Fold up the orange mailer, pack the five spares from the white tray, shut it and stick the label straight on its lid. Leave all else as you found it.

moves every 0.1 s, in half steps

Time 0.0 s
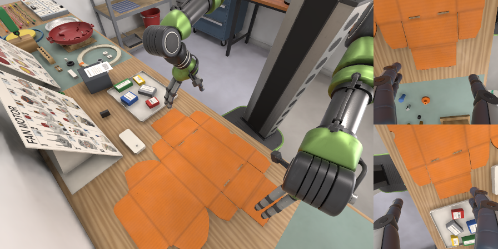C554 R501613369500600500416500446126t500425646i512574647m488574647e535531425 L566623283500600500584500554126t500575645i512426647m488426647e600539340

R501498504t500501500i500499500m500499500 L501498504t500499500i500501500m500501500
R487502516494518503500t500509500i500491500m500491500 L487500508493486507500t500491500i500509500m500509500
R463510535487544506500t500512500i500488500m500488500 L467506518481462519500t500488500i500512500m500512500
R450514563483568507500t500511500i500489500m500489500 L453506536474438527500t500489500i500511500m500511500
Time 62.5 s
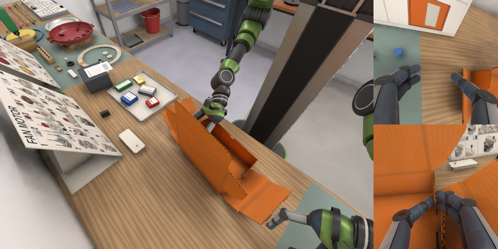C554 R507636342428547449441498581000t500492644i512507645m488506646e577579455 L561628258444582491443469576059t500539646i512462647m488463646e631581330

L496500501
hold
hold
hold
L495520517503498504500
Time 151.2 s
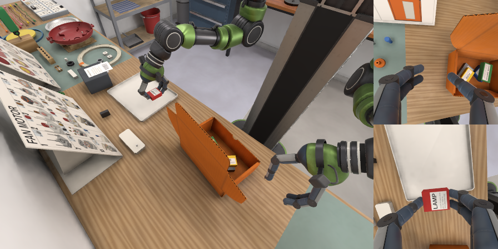C554 R469624383491599511575500566044t500470644i512531646m488531646e561583430 L560609284459590485441487579046t500532645i512469647m488468647e637583349

hold
R544492482500478500500
R587484465500454500500
R625478450500434500500
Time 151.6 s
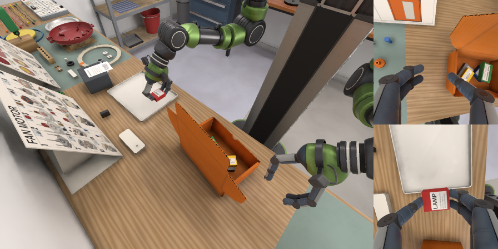C554 R475623380490599510566500575044t500470644i512531646m488531646e564583432 L559609284459590485441487579046t500532645i512469647m488468647e637583349

R640474443500428500500
R641474435500428500500
R638478428500432498500
R631482415498440498500
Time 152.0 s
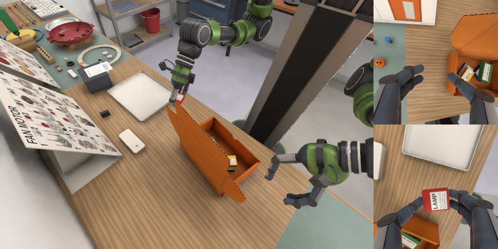C554 R496619370486599506535499594044t500470644i512531646m488531646e572583439 L560609284459590484441487579046t500532645i512469647m488468647e637583349

R624484404498448498500
R616488393498458498500
R608490384500464498500
R598494376500472498500
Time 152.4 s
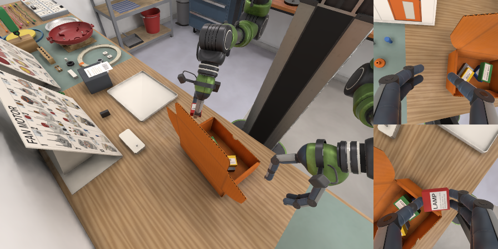C554 R511618356485599503515499599044t500470644i512531646m488531646e570583441 L560609284459590484441487579046t500532645i512469647m488468647e637583349

R593496368500478498500
R587498365498482498500
R584502364498484498500
R584506364498486498500
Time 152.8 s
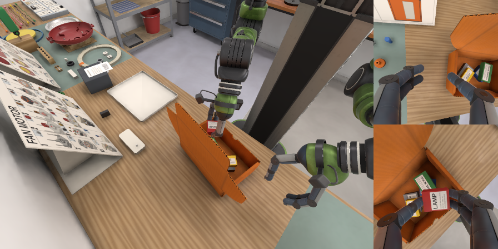C554 R526618333486599501503499600044t500470644i512531646m488531646e563583431 L560609284459590484441487579046t500532645i512469647m488468647e637583349

R581518368498488498500
R568548389498490498500
R551576418498492498500
R530580452
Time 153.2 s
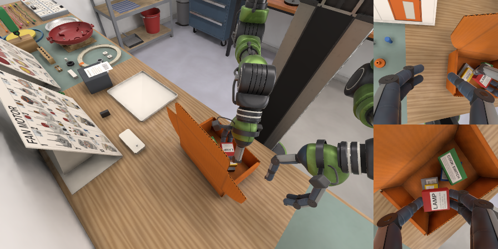C554 R536625316486599501498499600044t500470644i512531646m488531646e560582418 L560609284459590485441487579046t500532645i512469647m488468647e637583349

R514568477
R505546493
R502532500
hold
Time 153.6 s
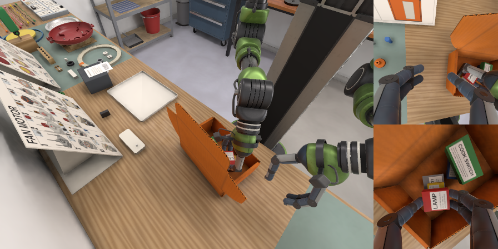C554 R537633314486599500497500600044t500470644i512531646m488531646e560582417 L560609284459590485441487579046t500532645i512469647m488468647e637583349

hold
hold
hold
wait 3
R499500504
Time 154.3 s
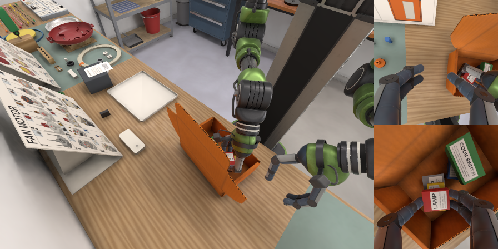C554 R537633314486599499497500600044t500470644i512531646m488531646e560582417 L560609284459590485441486579046t500532645i512469647m488468647e637583349

hold
hold
hold
Rt500511498i500490498m500490498 Li500501499
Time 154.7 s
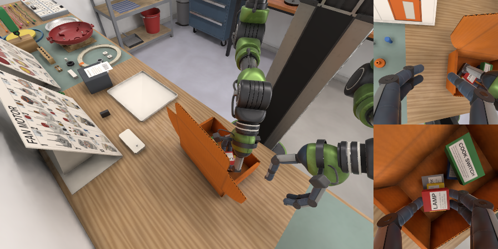C554 R537633315486599499497500600044t500470644i512531646m488531646e560582417 L560609284459590485441486579046t500532645i512469647m488468647e637583349

R500498502t500504499i500497499m500497499 Lt500496499i500504499m500504499
Rt500499500i500501500m500501500 Lt500500501i500501500m500501500
Rt500498500i500502500m500502500 Lt500497500i500503500m500503500
Rt500497500i500503500m500503500 Lt500501500i500499500m500501500
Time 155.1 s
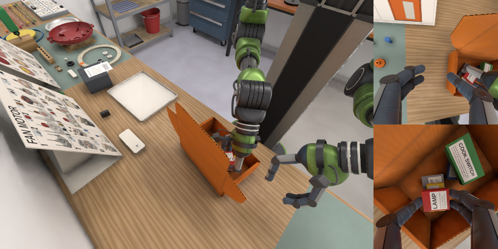C554 R537633315486599500497500600049t500467645i512533646m488533646e560582417 L560609284459590485441486579042t500530645i512472646m488471647e637583349

Rt500496500i500504500m500504500
Rt500491500i500508500m500508500 Lt500501500
hold
Rt500495501 Lm500499500
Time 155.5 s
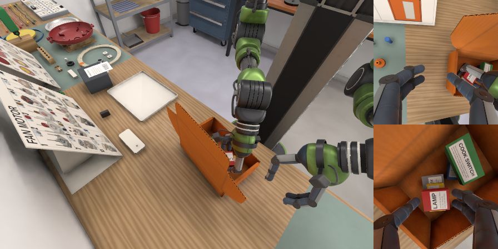C554 R537633315486599499497500600064t500459645i512540646m488540646e560582417 L560609284459590485441486579043t500531645i512470646m488471646e637583349

Rt500498501
R500492502 L500498502500500502500
R500456502500498502500 L496496499497508509500
R501412504499496504500 L491494495493516515500
R497378505494488515500 L488492492490524522500
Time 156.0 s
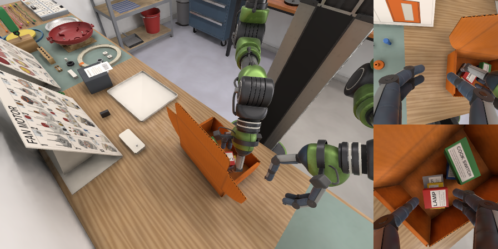C554 R537629315486599499496500600066t500458646i512541646m488541646e560582417 L559608283456588485443485581043t500531645i512470646m488470646e637583349

R491364508488480524500 L486492490486526527500
R488366512482472536500 L484490491486528527500
R484370513479466544500 L484490491486528527500
R482378515478462548500 L482490491486528527500
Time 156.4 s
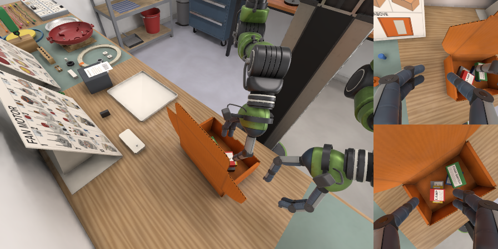C554 R535609315471595489484507598066t500458646i512541646m488541646e561583420 L556607282442580486457484589043t500531645i512470646m488470646e637583348

R480384516478460550500 L482490491486528527500
R480392516476460551500 L484492491486528527500
R480396514476460551500 L484492491486528527500
R478400514476460551500 L484492491486528527500
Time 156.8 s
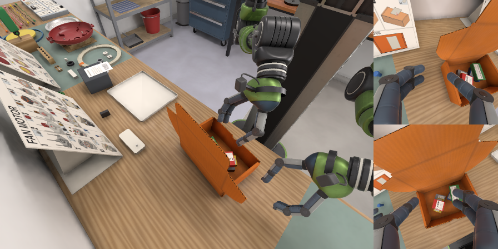C554 R531591317452582470461511591066t500458646i512541646m488541646e563583427 L553606280430571491473486595043t500531645i512470646m488470646e635583345

R476400512476460551500 L482490489486528527500
R473402511476460551500 L482490489486528527500
R471404507474460549500 L481490485486528527500
R465408500474460549500 L478490479484524527500
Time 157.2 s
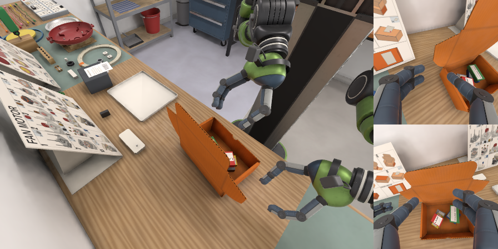C554 R527576318442563449440508579066t500458646i512541646m488541646e564583434 L550604278420559497489490599043t500531645i512470646m488470646e633583340

R456416489476460549500 L475490474485520529500
R439440462480468540500 L472488468483516529500
R429470441487478529500 L472488468482514527500
R442490445 L480492475487510520500
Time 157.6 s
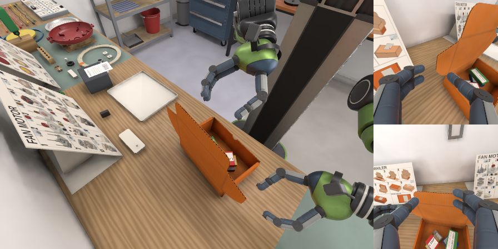C554 R521566314441545434426502567066t500458646i512541646m488541646e564583433 L547603275412548501499497600043t500531645i512470646m488470646e631582334

R463498464495494509500 L487494486492506512500
hold
hold
hold
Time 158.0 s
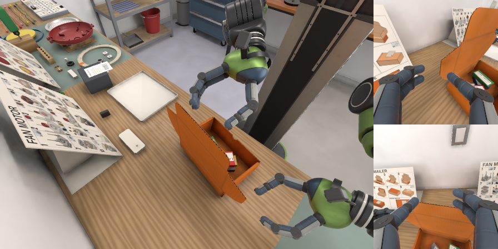C554 R514565308441541430424500565066t500458646i512541646m488541646e562583429 L545602272409542502503502600043t500531645i512470646m488470646e630581332

hold
hold
hold
L498500500
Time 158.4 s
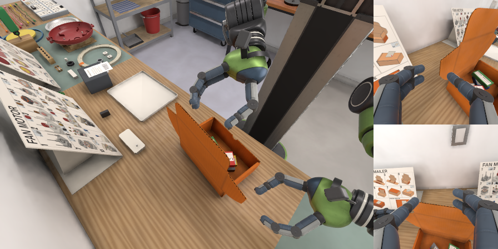C554 R514565308441540430424500565066t500458646i512541646m488541646e562583429 L545602272409542502503502600043t500531645i512470646m488470646e630581332

R500500502
hold
hold
B499500500
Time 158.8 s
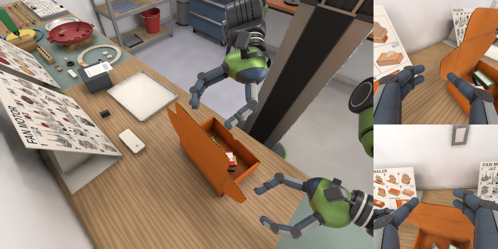C554 R514566308441540430424500565066t500458646i512541646m488541646e562583429 L544602272409542502503502600043t500531645i512470646m488470646e630581332

B493504497
B481510491
B466518484
B455524480
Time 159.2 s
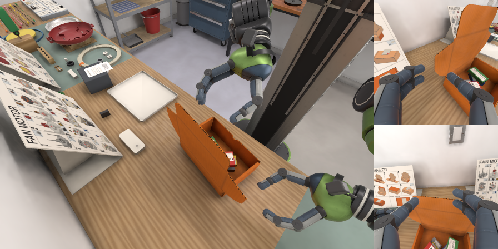C554 R520566313439541432426500567066t500458646i512541646m488541646e571583433 L549603276410543505506502600043t500531645i512470646m488470646e636581334

B448528477
B447529476
B449527477
B457523481
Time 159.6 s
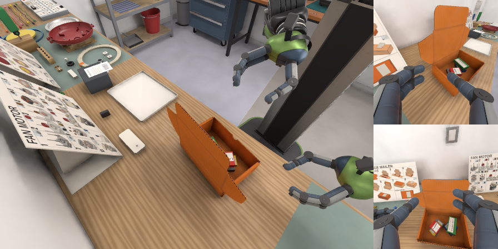C554 R540565326434540436430500571066t500458646i512541646m488541646e596583441 L567602287410542511512502599043t500531645i512470646m488470646e654581338

L491502497 B468517486
B483510491
hold
hold
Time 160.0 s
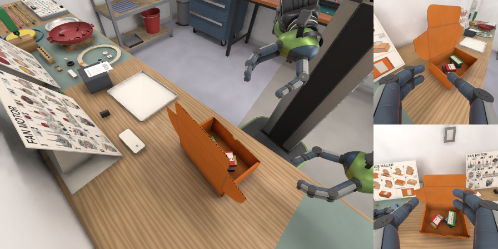C554 R546565329433540438432500573066t500458646i512541646m488541646e607583444 L571602290410542513515502599043t500531645i512470646m488470646e662581339

hold
hold
R509496503
hold
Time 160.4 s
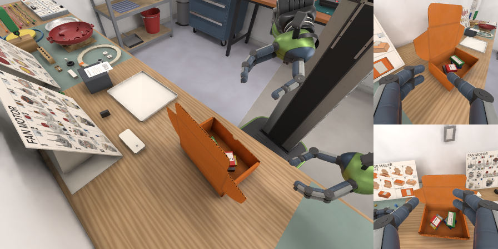C554 R544566329433540438432500573066t500458646i512541646m488541646e606583444 L570602290410542513515502599043t500531645i512470646m488470646e662581339

hold
hold
hold
hold
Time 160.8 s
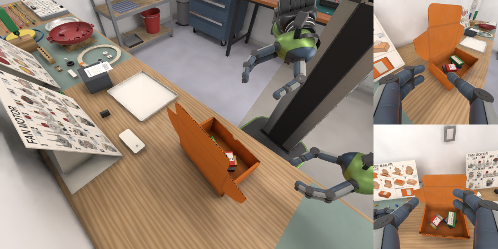C554 R545566329433541438432500573066t500458646i512541646m488541646e606583444 L570602289410542513515502599043t500531645i512470646m488470646e662581339

hold
hold
R470500479500496500500t500504500i500496500m500496500
R433504453500494500500t500511500i500489500m500489500
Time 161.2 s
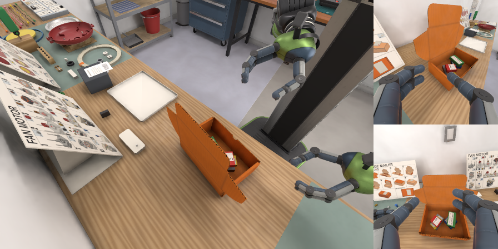C554 R544566329433541437431500573065t500459646i512541646m488540646e606583443 L570602290410542513515502599043t500531645i512470646m488470646e662581339

R403506429500492500500t500506499i500495500m500495500
R389508422500490500500t500502500
R387508420500488500500t500501500i500499500m500499500
R389506420500488500500t500511498i500492499m500492499
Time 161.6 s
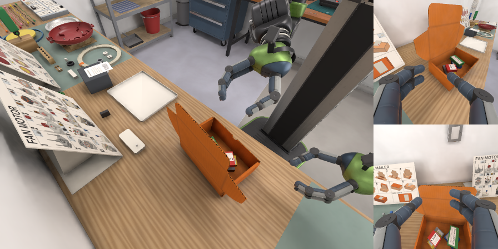C554 R527568315437541434427500569052t500466645i512534646m488534646e596581430 L570602289410542513515502599043t500531645i512470646m488470646e662581339

R389506422500488500500t500503500i500497500m500497500
R394508425498490500500t500503500i500497500m500497500
R420520447t500510498i500491499m500492499
R456530471t500499500i500499500m500499500
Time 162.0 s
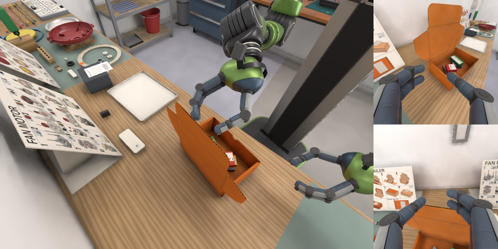C554 R512570304440540431424500565035t500475644i512527646m488527646e584576418 L570602289410542512515502599043t500531645i512470646m488470646e662581339

R505530505496498503500t500497501
R542524531495498505500m500503501
R565522550491500508500
R575524556488500510500
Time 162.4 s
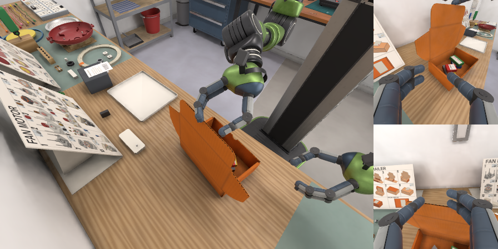C554 R515573307440538429424500564042t500470646i512529646m488529646e587578422 L570602289410542513515502599043t500531645i512470646m488470646e662581339

R572534555484500513500
R566544552482500513500
R558554545482500513500
R551568538484500511500
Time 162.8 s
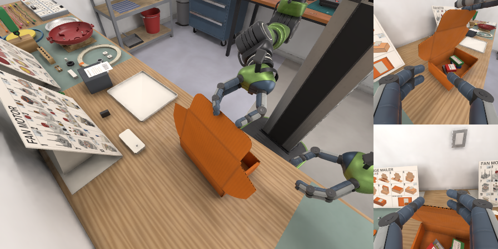C554 R527577315437525426424499565043t500469646i512529646m488529646e598582433 L570602290410542512515502599043t500531645i512470646m488470646e662581339

R538578530485500509500
R524580520485500507500
R512570512m500501501
R505564507
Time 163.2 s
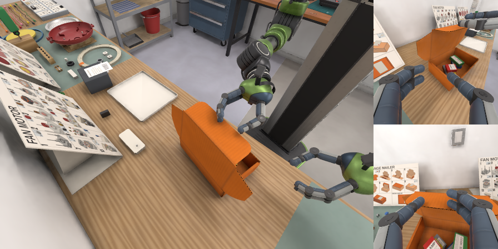C554 R530587318436519425424499565043t500469646i512529646m488529647e603583440 L570602289410542513515502599043t500531645i512470646m488470646e662581339

R498558500
R489556496
R482550489m500501500
R480542487
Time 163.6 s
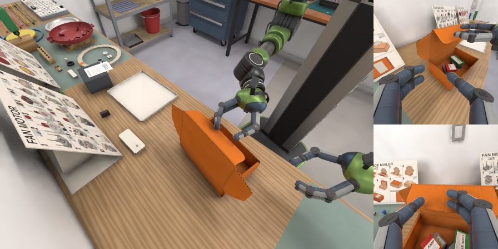C554 R529596317436517425424500565043t500469646i512529646m488529647e603583440 L570602290410542512515502599043t500531645i512470646m488470646e662581339

R480532487
R484522489
R496504499
R507488507
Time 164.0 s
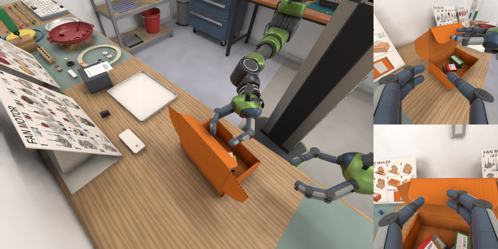C554 R527598315436517425424500565043t500469646i512529646m488529647e601583437 L570602289410542513515502599043t500531645i512470646m488470646e662581339

R514468512
R516454513
R510442509504500497500m500502500
R506436509505498495500
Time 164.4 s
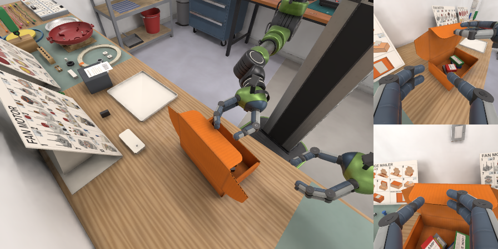C554 R529592317436518425424500565043t500469646i512529646m488529647e603583439 L570602290410542513515502599043t500531645i512470646m488470646e662581339

R506434534509498492500
R504442568512496490500
R484468598514492489500
R459496615516488487500m500500501 L498498500
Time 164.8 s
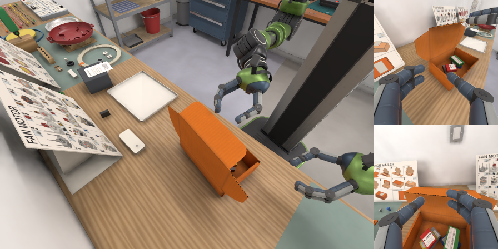C554 R528584326440526425422500563043t500469646i512529646m488531647e605583443 L570602289410542513515502599043t500531645i512470646m488470646e662581339

R433522617516486489500m500499500 L477496486500498500500
R418538613516482487500 L452494468
R407544607516478489500 L431494451502496498500
R398546601514472489500 L422494446
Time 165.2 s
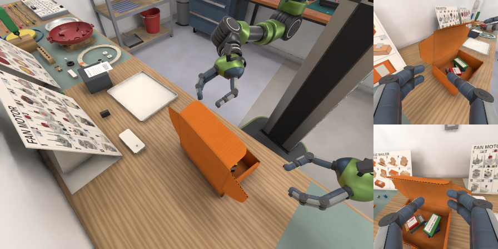C554 R517590343449536422416500555043t500469646i512529646m488530647e603583443 L563601285410542512514501599043t500531645i512470646m488470646e658580335

R388546592513464494500 L416496447502496498500
R380544581511454494500 L415498452502496498500
R377548552510450496500 L412506462
R381552516508450497500 L410514475500496498500
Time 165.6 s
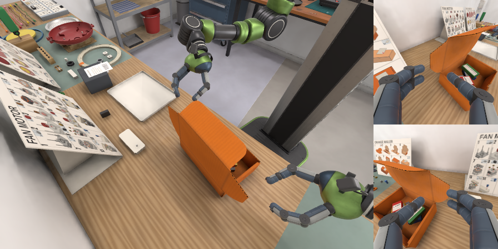C554 R499598353469542415406500534043t500469646i512529646m488530647e585580437 L550602277410543511512500599043t500531645i512470646m488470646e650575325

R407556465504462497500 L409526489
R435554430 L415532498
R468540432502490500500 L438526505
R488522455
